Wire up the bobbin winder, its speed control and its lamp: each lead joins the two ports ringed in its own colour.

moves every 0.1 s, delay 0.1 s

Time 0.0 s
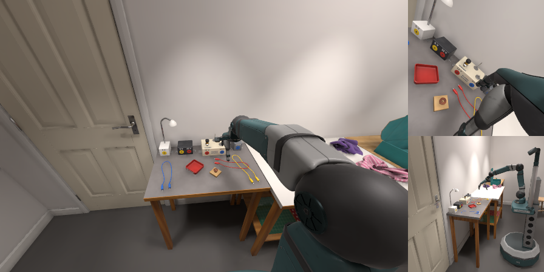C533 R528612385499600500493500600096t515488623i521606624m504606625e542540270

hold
B504500505
B516500516
B531501532
R499502503 B546502547
B555503557
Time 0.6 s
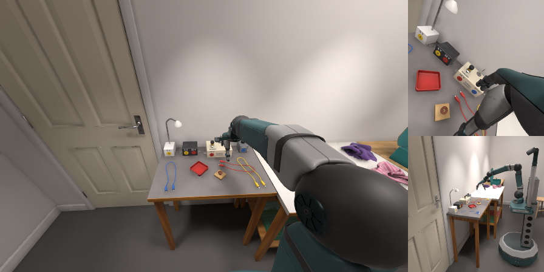C533 R528612385499600500493500600096t515488623i521606624m504606625e541540271

R499500500 B560503561
B560503561
B554503555
B544502546
R500499499 B531501532
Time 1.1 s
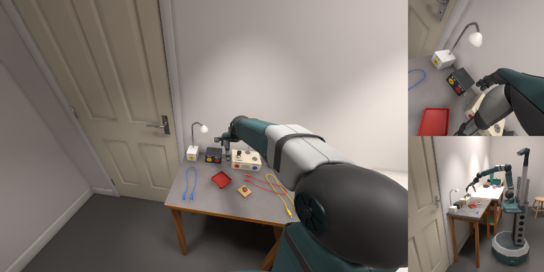C533 R528613384499600500492500600096t515488623i521606624m504606625e542540270

B515501515
R501499499
R501499498
hold
hold
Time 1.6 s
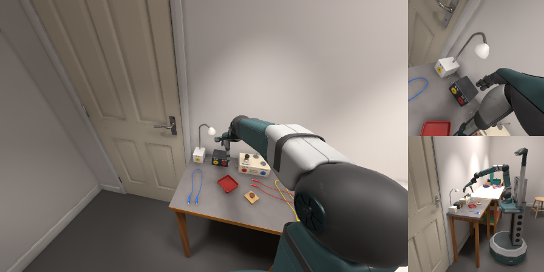C533 R528612385499600500493500600096t515488623i521606624m504606625e542540271

hold
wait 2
B500500500
Ri499500500m500496500
Ri497500500m500476497
Ri496500500m501449480
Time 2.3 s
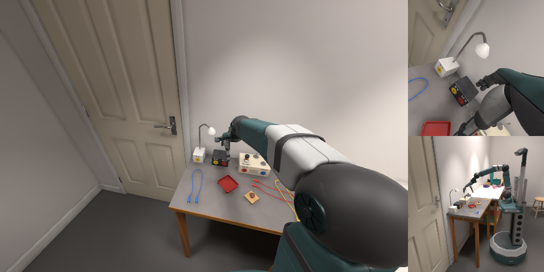C533 R528612385499600500493500600096t515488623i521606624m504604625e542540271

Ri495500500m502444456
Rm502463456
Rm501486471
hold
Rm500499494
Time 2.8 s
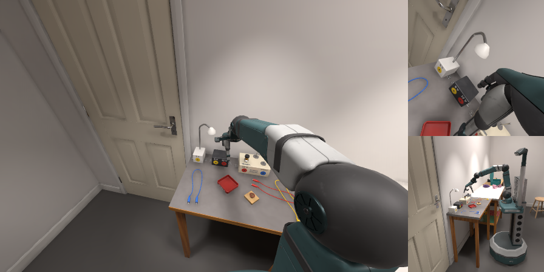C533 R528612385499600500493500600072t515488623i515605624m506544579e542540270

hold
hold
hold
hold
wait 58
R509501494497498497500t500510501i500485501
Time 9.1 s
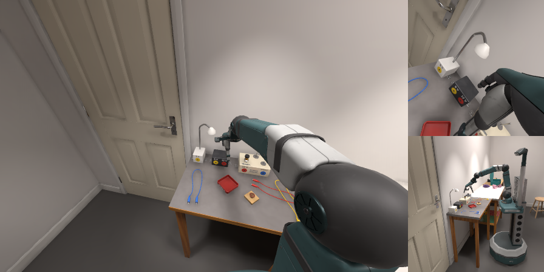C533 R528612385499600500493500600072t515488623i515605624m506544574e542540270

R519502488494495494500t500512501i500483498
R527503483491490490500t500513501i500485496
R530506481487485487500t500510497i500486484
R532508481485482487500t500511491i501488485
R533510481484481488500t500513483i501490488
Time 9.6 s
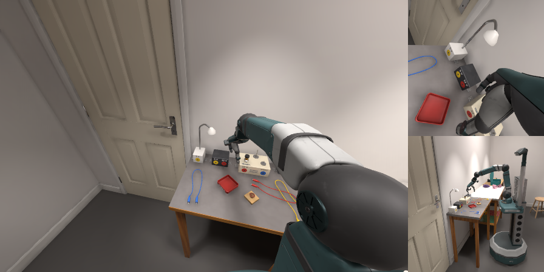C533 R541615376519597484475520595040t515506622i516579612m506544574e543540271

R534511480483480490500t500510485i501491496
R535513479483480491500t501511490i501490499
R535514479483479493500t501511496i501490500
R534515479483479496500t502511499i501495500
R535516479482479498500t500506499i500498499
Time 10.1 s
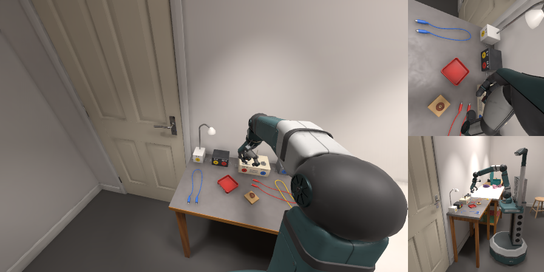C533 R559621365541586469449550570017t517523607i517566608m506544574e545541278

R535516479483479500500t500506497i501492496m500500498
R536517478483478502500t500501500i500498500m500500501
R535518477483478505500t501501500m500500501
R535519477484479507500t501500501i500501502m500500501
R535519478485480510500t501508497i502492497m500500498
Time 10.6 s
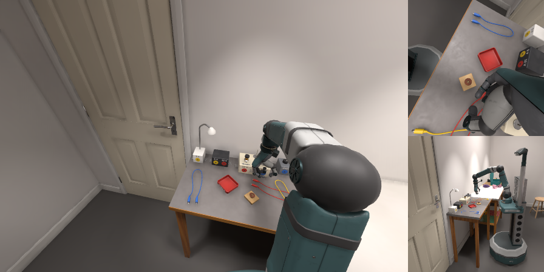C533 R578630353551578462427562528011t518528606i518564608m506543574e551544287

R534520478486480512500t500502500i500501500m500501500
R534521479486481514500m500500501
R533521479488482517500
R533521480490483518500
R532522480492484520500
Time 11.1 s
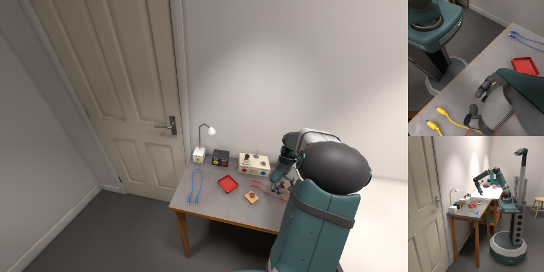C533 R597640341542582460410541488009t518530606i518564607m506543575e563550297

R532522480493485522500
R532523481495486523500
R531524482497488524500
R528525483499489523500
R525526486500492521500
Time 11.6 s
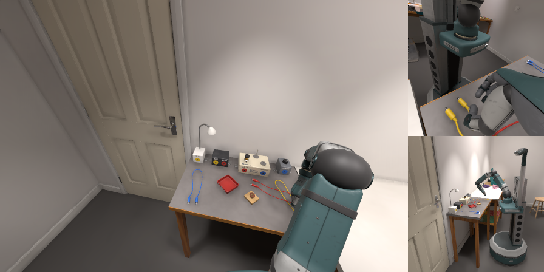C533 R613653331515591461407500464009t517530606i518565607m506543575e580563305

R518525490500496513500
R511523494500500505500
R504514497
hold
hold
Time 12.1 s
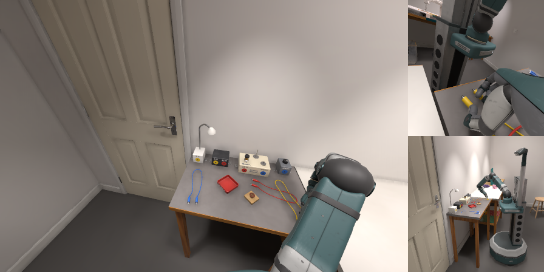C533 R618662327505592462408489462009t517530606i518565607m506543575e588571307

hold
R500500500
R500501499
R497507495500500500500
R494513491
R495514493
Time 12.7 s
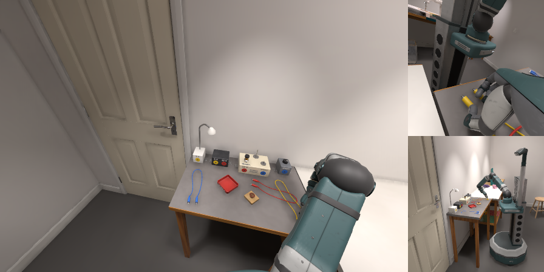C533 R617664326505592462408489462009t517530606i518565607m506543575e588570307

R498511497
R500511500
R500511500
R500510500
R499508500500500499500i499501502
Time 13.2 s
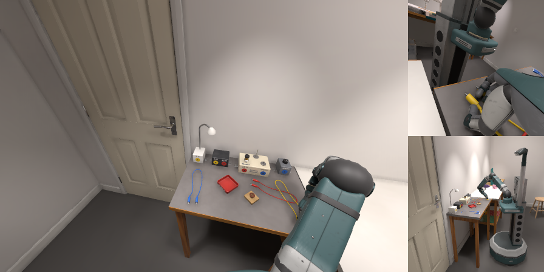C533 R617669325504592462408489462008t518531605i518564607m506543575e590572308

Rt499498503
Rt498498503
R499505499t498503503i500495500
R499503499500501498500
R500501499501502496500i501495500
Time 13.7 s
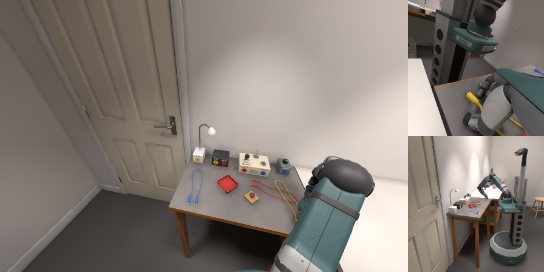C533 R617669325506592462408490463006t519531605i518562608m506543575e589571308

R500501499501502496500t499502502i501494500
R500502499501502496500t499500500i500497499
R500503500501501497500t500506496i501493495m500500497
Rt501512493i502489492
Rt502514492i503488492m500500497
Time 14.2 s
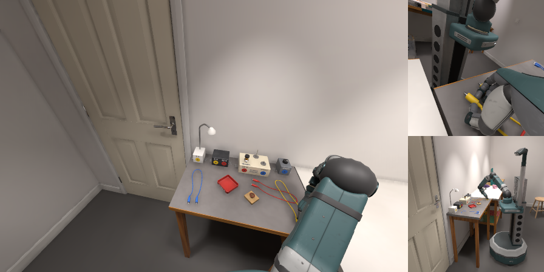C533 R617668325510593464406497465001t518534605i518557607m506543573e588569306

R498501501t502514494i503487493m500500497
R498497501m500500497
R499492501t502511495i501488494m500500497
R499484502499502497500t502507497i502492496m500500497
R499476505497506494500t502504498i501494497m500500497
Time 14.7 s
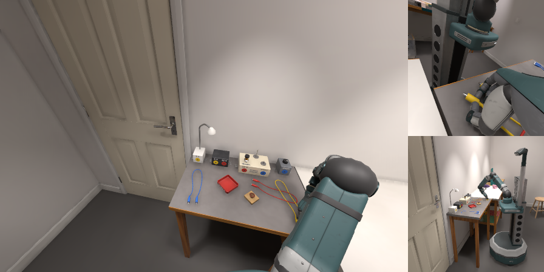C533 R617667325511593464406498465000t517536605i518557607m506543568e586567305

R497470508494512488500m500500497
R494466512492517482500t502506498m500500497
R489463517491522477500t501508496i501492496
R483461521491525475500t502509495i502491495m500501498
R478463525492527474500t502511494i502489494
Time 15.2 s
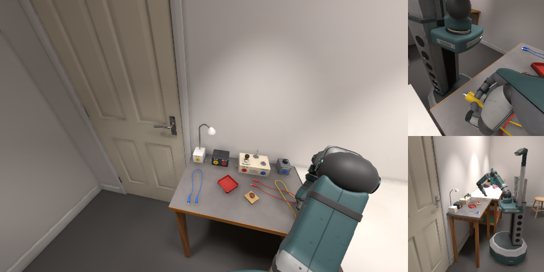C533 R614650331525582449403523491000t518535605i518557608m506543564e577560303

R473465527494528474500t502512494i502488493
R470469529496529474500t502513493i503487492m500501499
R468473531497530475500
R467477532499532477500t503515492i499485491
R465480532501533478500i502486492
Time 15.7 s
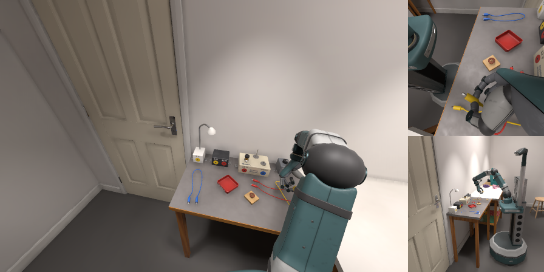C533 R598632346526564428430564532000t518535605i519557607m506545563e565554302

R464483531503533480500
R464485531504534482500
R464488531505535483500
R463491531506536485500
R463494531508537487500
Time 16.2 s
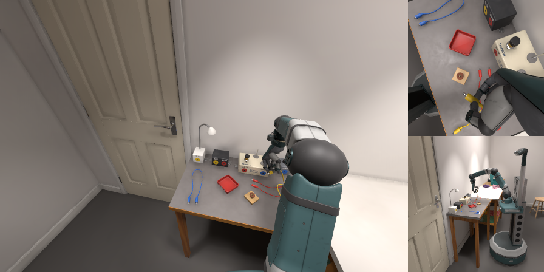C533 R577624362502564423484576563000t518535605i519556608m506545562e556551302

R462496531509537489500
R462499529510537491500
R461502529510537493500
R460505528511538495500
R460509528511538498500
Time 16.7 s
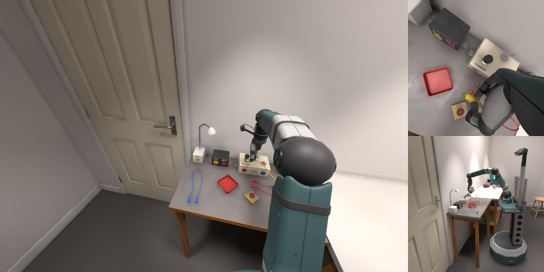C533 R555624378469577444540564565000t518535605i519556608m506545562e549549300

R460513526511538500500
R461516525512538502500
R461520523512538504500
R463524521511537506500
R465531520511537508500
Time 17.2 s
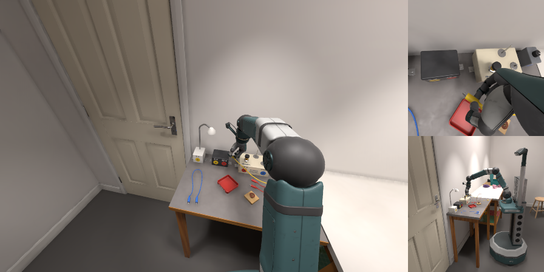C533 R534632393444582491575555537000t518535605i519556608m506545562e542549299

R468535517511537510500
R473537513510535511500
R478537509509531512500
R483537506507525510500
R487535504505517508500
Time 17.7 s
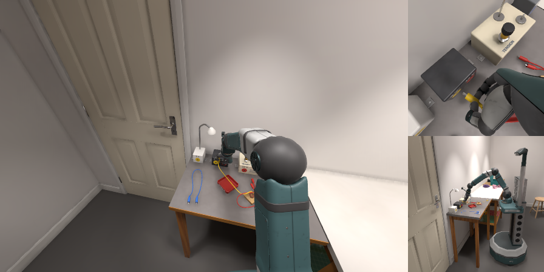C533 R519650402439568540575566501000t518535605i519556608m506545562e537551303

R492532503502509504500t503514493i503488493
R495526502t503509496i502492496
R498515501t502507498i501494498
R500505500500500500500t502507497
hold
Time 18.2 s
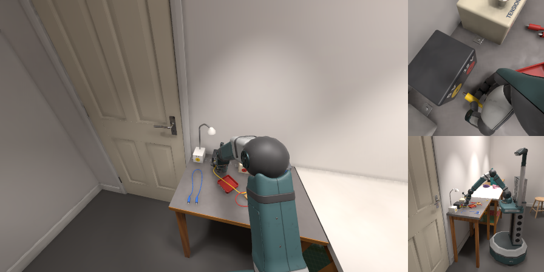C533 R516663404440564549571571494001t519535606i519557609m506545562e535555308

Ri501493496
hold
R500499503499498499500
R501499506499497499500
R502500508499498499500
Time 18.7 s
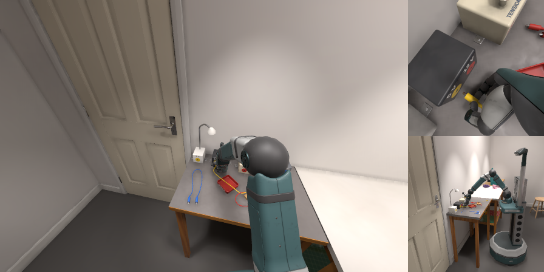C533 R516662405440564547571570495001t520535606i518557609m506545562e535555309

R502500506
R501500506
R501500505
hold
R501500502500500500500
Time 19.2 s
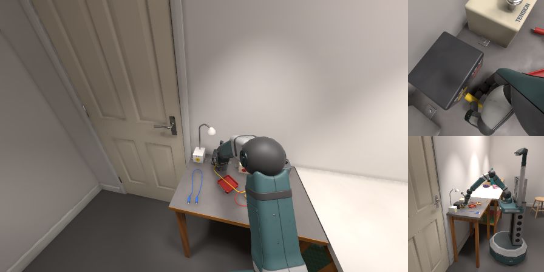C533 R517662407440565546572569495001t519535605i518557609m506545562e536557311

R500500501t502509496i502491495
Rt501511495i502490494
Rt502514492i503486491
R499500502t503521487i505481486m500500501
R499500503t503522486i505479485
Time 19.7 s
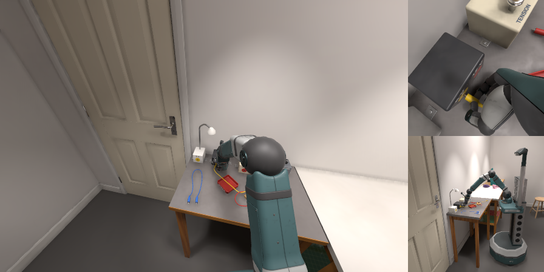C533 R517662408440565546572569495000t519535605i518557608m506545562e536557311

R500499504t503523485
R500499505
R501499506m500500499
R501499507
R501498507
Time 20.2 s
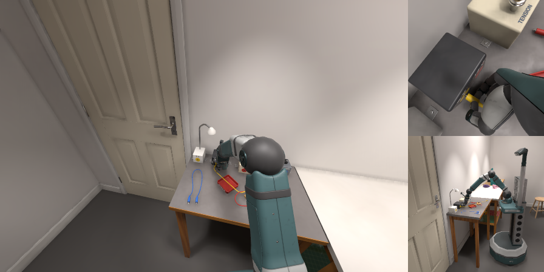C533 R517662409440566546572569495000t518536605i518557608m506545563e536557312

R501498508
hold
hold
hold
R500499506
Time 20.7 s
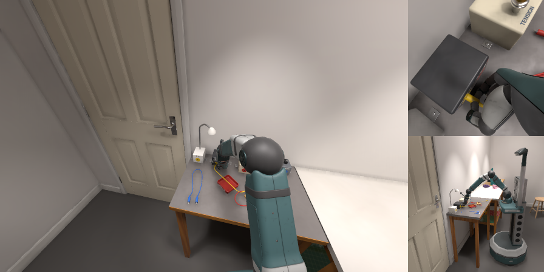C533 R517662410440566546572569495000t518536606i518557608m506545562e536558313

R500499507
R501499508
Rt503522486i505478484
R500499506
R499500504
R499500501
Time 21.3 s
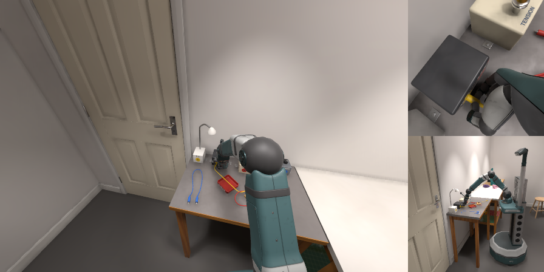C533 R517662410440565546572569495000t517536606i518557608m506545562e536558313

R498501500
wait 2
R500500501t502517490i504482489
Rt500506497i501493497
Rt500499500i500501500
R500500501t500497500i500503500
R501498499t500495500i499505500
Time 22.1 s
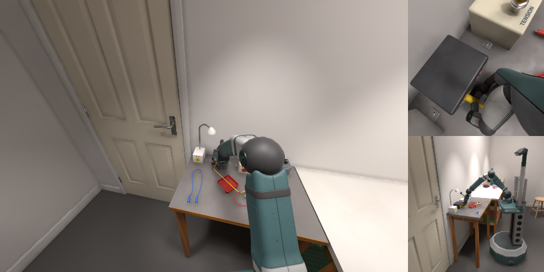C533 R517662410440565546572569495002t517535606i518558609m506545562e536558312

R503496496500500500500t500492502i499508499m500499505
R506493491500501500500t500494501i499506499m500499506
R507490486t501499500i500503499m500501507
R505486480m500500506
R502483476501500500500i500499500m500500505
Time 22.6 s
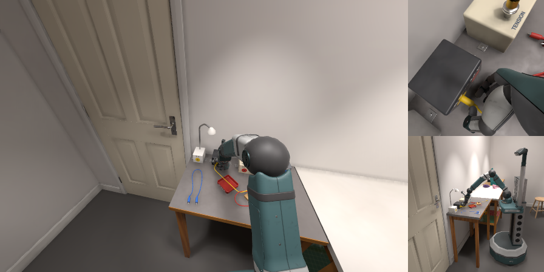C533 R520659405441565547572569494012t517528607i517565608m506545569e537553306

R499479470502499500500t500501500m500499504
R496477465503498500500m500500502
R491475460503497500500m500500502
R487475459503496500500m500500501
R486477460502496500500
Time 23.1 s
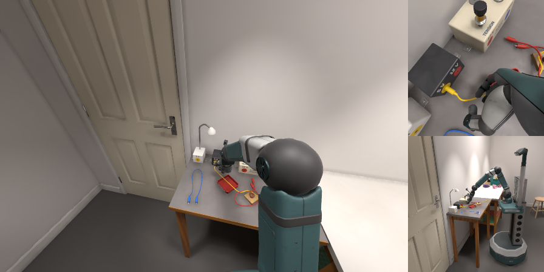C533 R518647388439563548572570500010t518530607i517565608m506544574e538543286

R487480464502496500500
R489483470502496500500
R492486476501497500500
R495492486500498500500
R497497495
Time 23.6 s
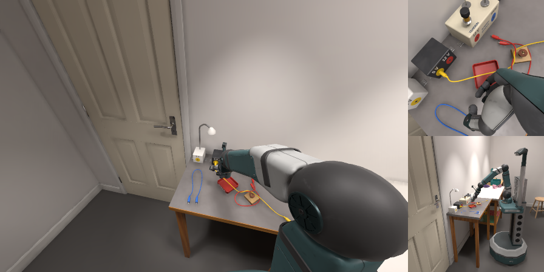C533 R513638372436560547571570507010t518530606i517565608m506544574e541540269

hold
hold
hold
hold
B500500502
B500500507
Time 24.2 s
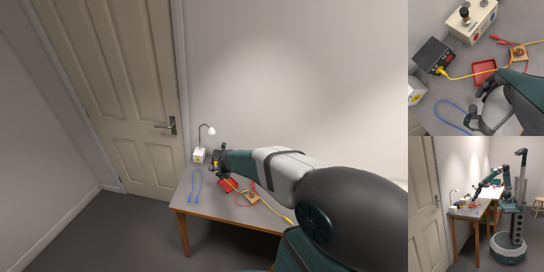C533 R513638372435561546571570507010t518530606i517565608m506544574e540540269

B500500515
B500500524
B500500532
R499500500 B500500539
B500500547
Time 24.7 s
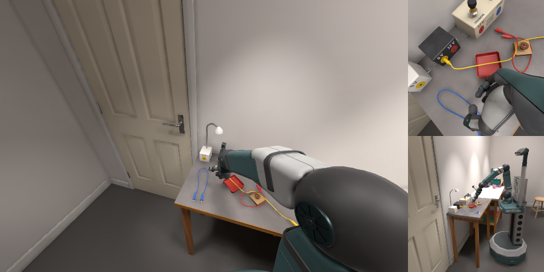C533 R512638372435561546571570507009t518530606i517565608m506544574e540540269

B500500554
B500500560
B500500565
B500500570
R499500499 B500500575
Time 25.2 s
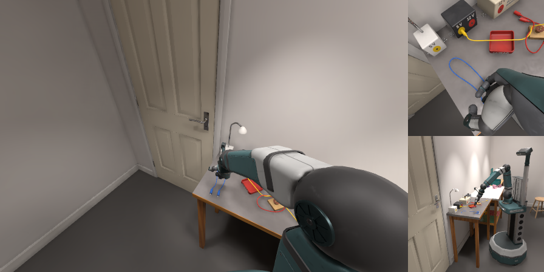C533 R512638372435561546571570507009t518530606i517565608m506544574e540540269

B500500579
B500500583
B500500585
B500500587
B500500588
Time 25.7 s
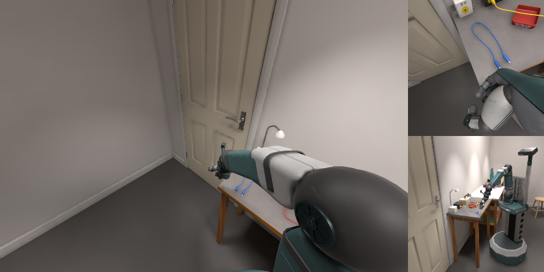C533 R512638371435561546571570507009t518530606i517565608m506544574e540540269

B500500589
B500500588
B500500586
B500500583
B500500581
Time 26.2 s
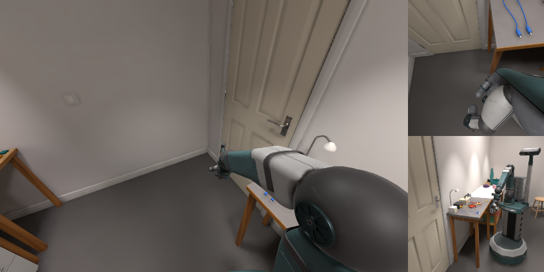C533 R512638371435561546571570507009t518530606i517565608m506544574e540540269

B500500577
B500500573
B500500568
B500500562
B500500556
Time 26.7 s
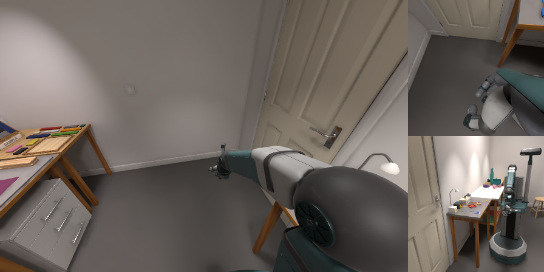C533 R512638371435561546571570507009t518530606i517565608m506544574e541540269

B500500549
R501500500 B500500542
B500500534
B500500527
B500500519
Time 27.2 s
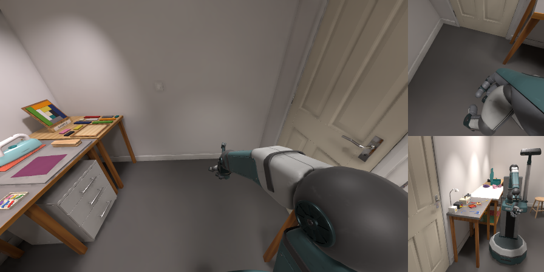C533 R512638371435561546571570507009t518530606i517565608m506544574e541540269

B500500511
R501500501 B502500503
B508500500
R500500501 B518500499
B529500500
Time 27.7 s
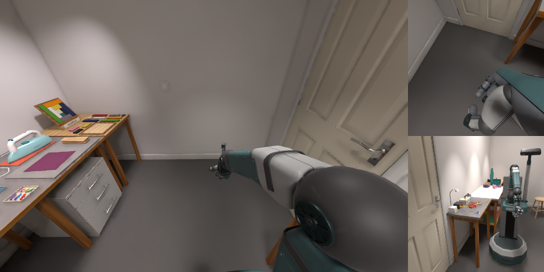C533 R513638372435561547571570507009t518530606i517565608m506544574e540540270

B539500500
B548500500
B555500500
B562500501
B566500501
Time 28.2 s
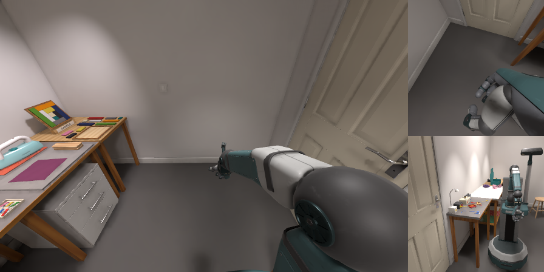C533 R513638372435561546571570507009t518530606i517565608m506544574e540540269

R500500500 B570500501
B571500501
B572500501
B570500500
B567500500
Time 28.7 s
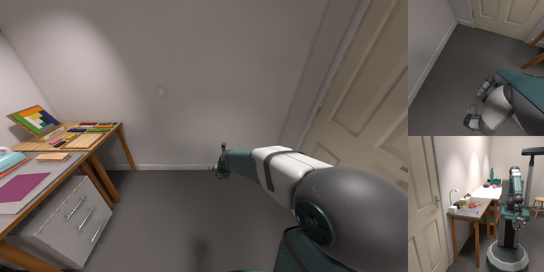C533 R513638372435561546571570507009t518530606i517565608m506544574e541540269

B562500501
B556500501
B548500500
B540500500
B531500500
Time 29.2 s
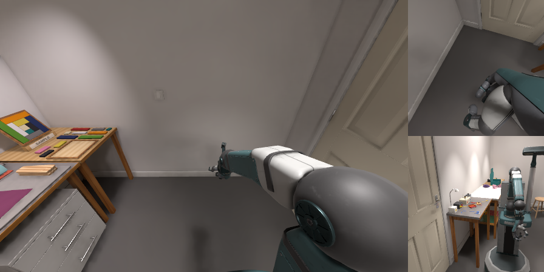C533 R513638371435561546571570507009t518530606i517565608m506544574e541540269

B521500500
hold
B502500498
B499500493
B500500487
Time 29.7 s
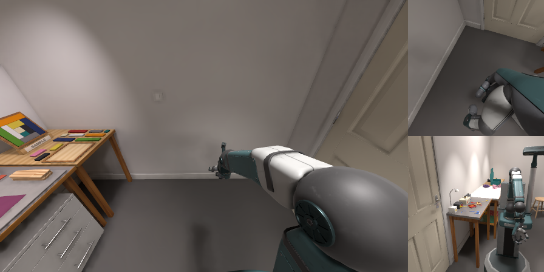C533 R513638372435561546571570507009t518530606i517565608m506544574e541540269

B500500480
R501500500 B500500474
B500500467
B500500461
B500500456
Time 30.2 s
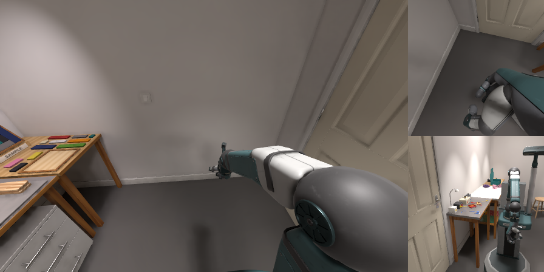C533 R513638372435561546571570507009t518530606i517565608m506544574e541540269

B500500451
B500500446
B500500441
R501500500 B500500436
B500500432
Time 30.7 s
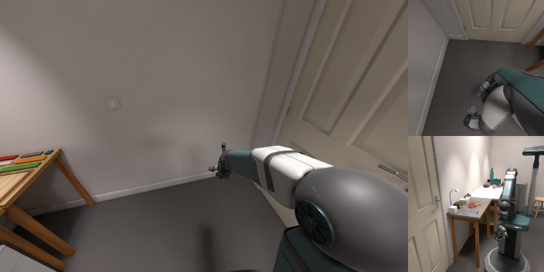C533 R513638372435561546571570507009t518530606i517565608m506544574e541540269

B500500428
B500500424
B500500420
B500500418
B500500416
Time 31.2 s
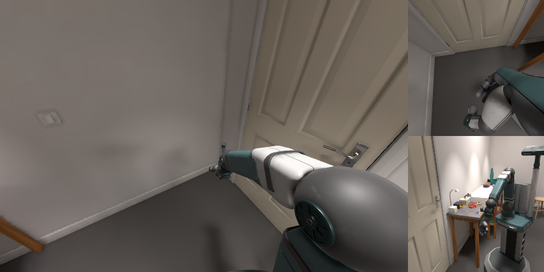C533 R513638372436561546571570507009t518530606i517565608m506544574e541540269

B500500414
R501499500 B500500411
B500500410
B500500410
B500500410
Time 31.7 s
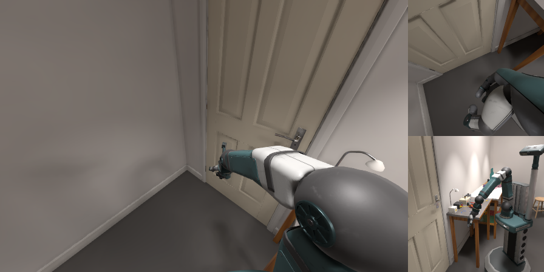C533 R513638372436561546571570507009t518530606i517565608m506544574e541540269

B500500410
B500500410
B500500411
B500500413
B500500415
